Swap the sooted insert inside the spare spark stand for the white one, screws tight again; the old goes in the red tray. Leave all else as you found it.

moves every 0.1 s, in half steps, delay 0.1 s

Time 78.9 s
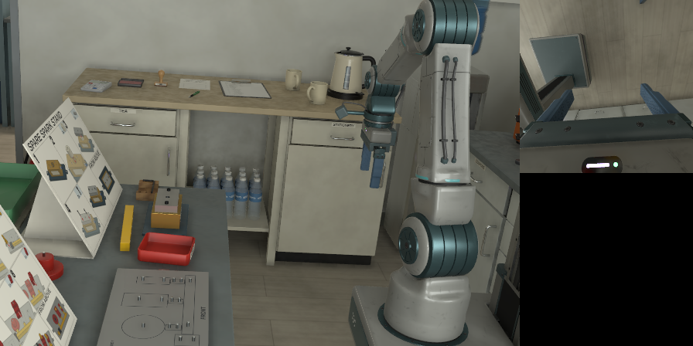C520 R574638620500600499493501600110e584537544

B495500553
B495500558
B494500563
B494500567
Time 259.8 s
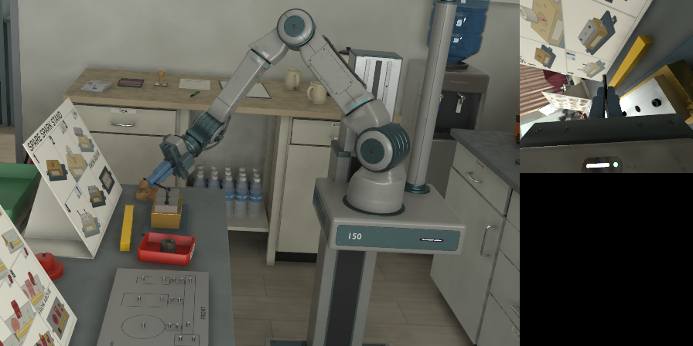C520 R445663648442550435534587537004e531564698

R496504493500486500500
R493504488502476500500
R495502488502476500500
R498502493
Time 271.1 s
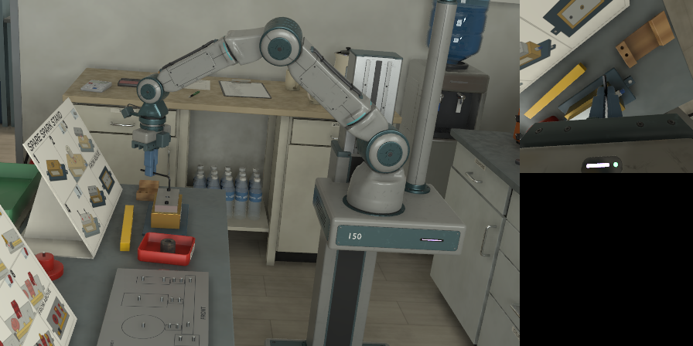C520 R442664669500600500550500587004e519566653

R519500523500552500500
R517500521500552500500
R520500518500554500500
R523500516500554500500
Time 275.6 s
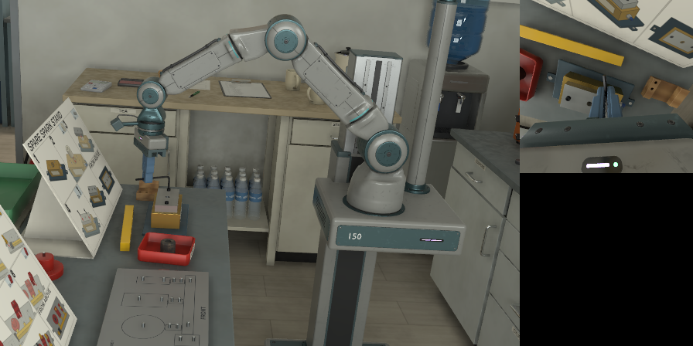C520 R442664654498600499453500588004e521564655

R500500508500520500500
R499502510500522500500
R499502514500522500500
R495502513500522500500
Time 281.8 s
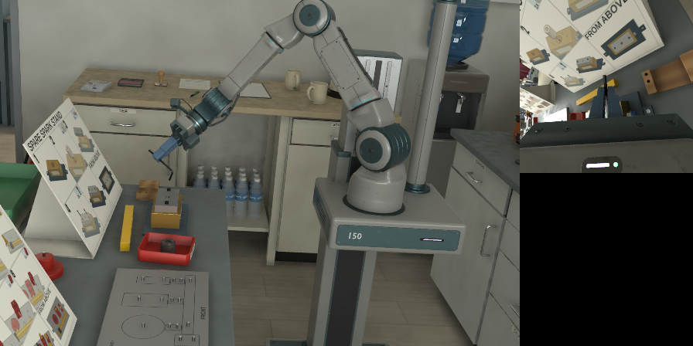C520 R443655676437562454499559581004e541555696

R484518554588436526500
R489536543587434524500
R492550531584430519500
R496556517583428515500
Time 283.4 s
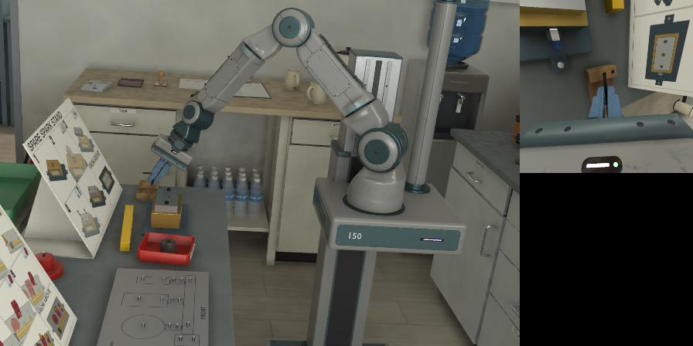C520 R440678689450586494414450494004e528562687

R503536497
R500522500
R502512500
hold
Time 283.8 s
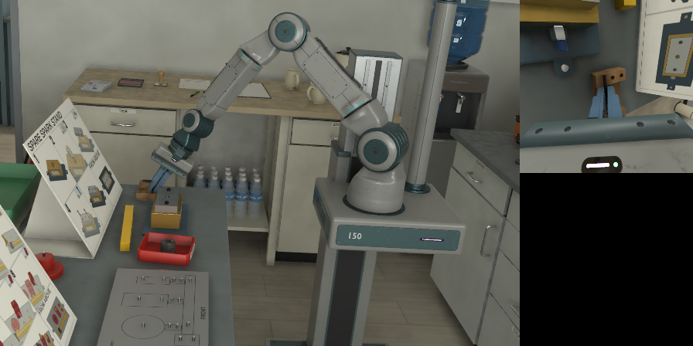C520 R440684689450586493414450493004e525566691

hold
R500500500500500500500
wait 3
R500500500500500500510
hold
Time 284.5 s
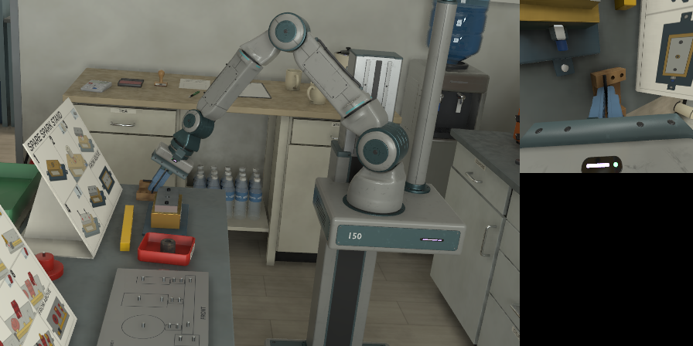C520 R440684689450586493414450493004e526566691

hold
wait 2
R504496501
R508488500
R514474501
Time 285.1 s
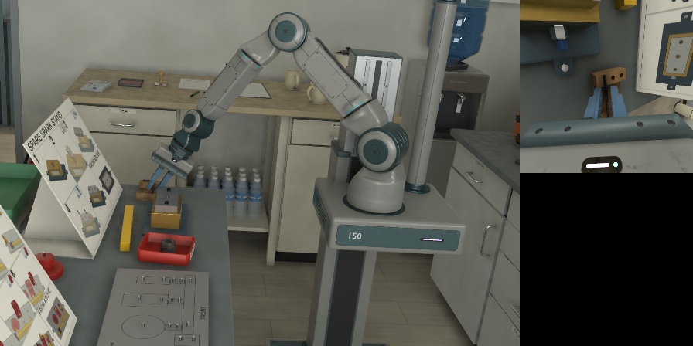C520 R440684689450586493414450493014e526566691

R518462502500500498500
R518452502
R514446501
R508460500
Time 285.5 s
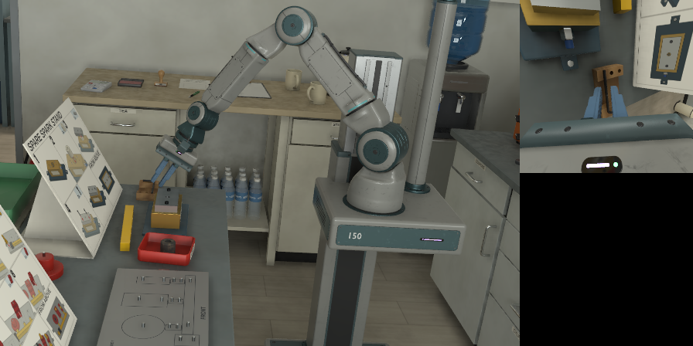C520 R444676690451587493414450493014e532558688

R504482501
hold
hold
hold
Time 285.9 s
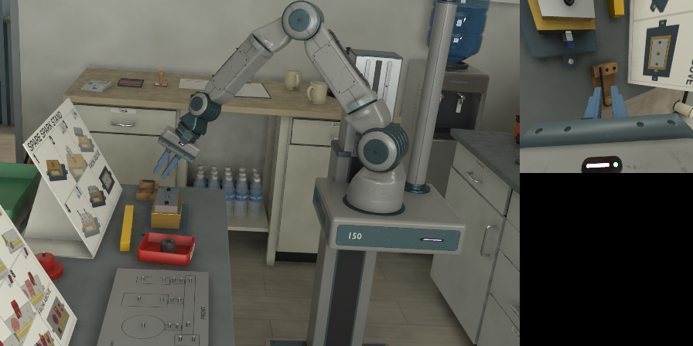C520 R444672690451587493413450493014e533557687

R509486498501500486540
R519468497503500472540
R527448492505500464540
R532444498505500462540
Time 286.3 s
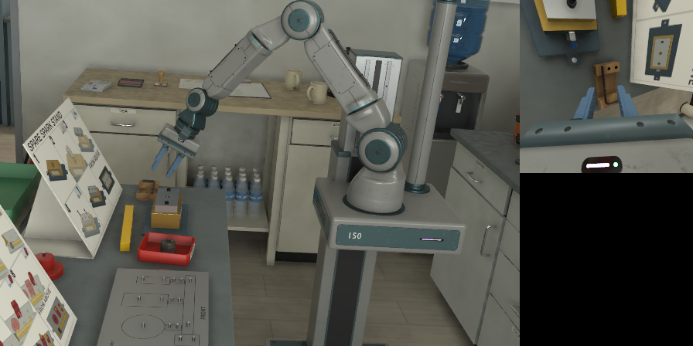C520 R447668689461592494408461493054e533554675

R531442500505500462540
R530446497507500463521
R528454497507500463500
R523464498505500464500
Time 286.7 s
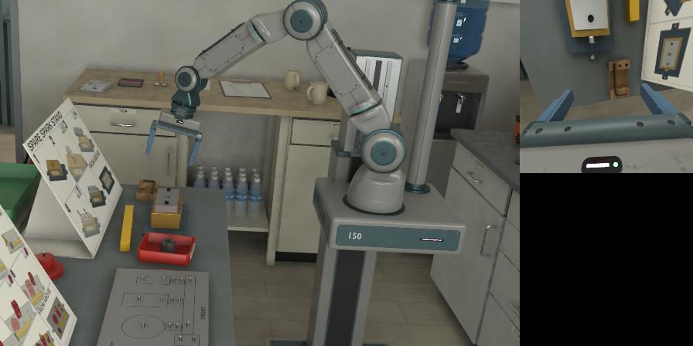C520 R452658689483598497402483492110e533553668

R515480500502500474500
R506492501
R502500500500500498500
hold
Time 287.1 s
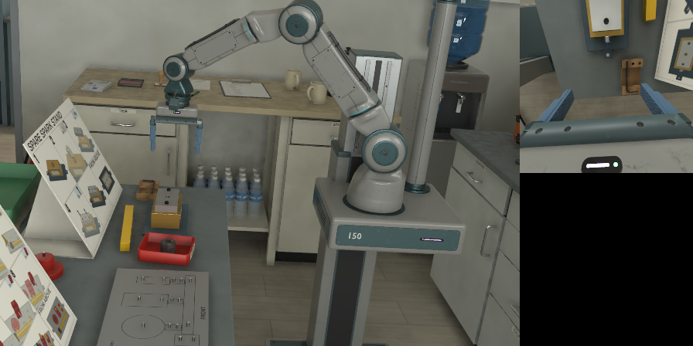C520 R455653689500600500400500492110e530555666

hold
hold
hold
hold
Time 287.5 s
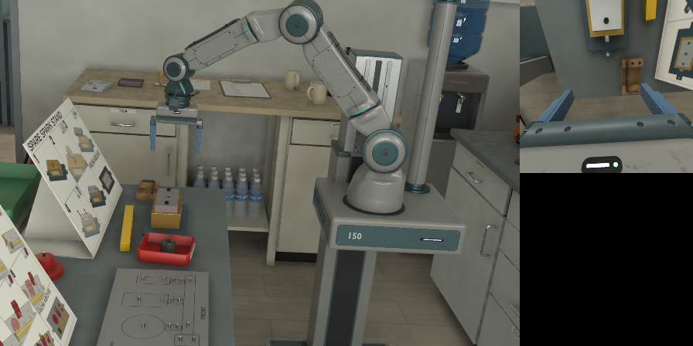C520 R455653689500600500400500492110e530555666

hold
hold
hold
hold
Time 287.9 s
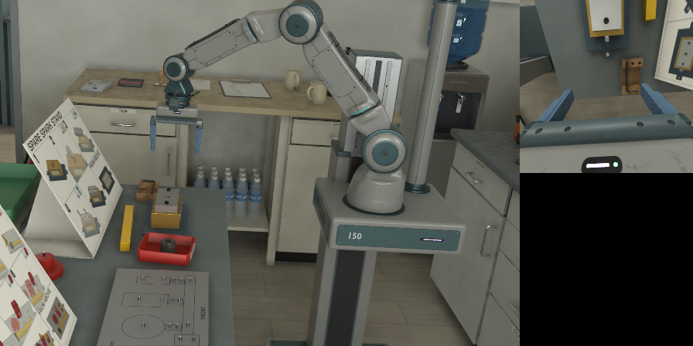C520 R455653689500600500400500492110e530555666

done
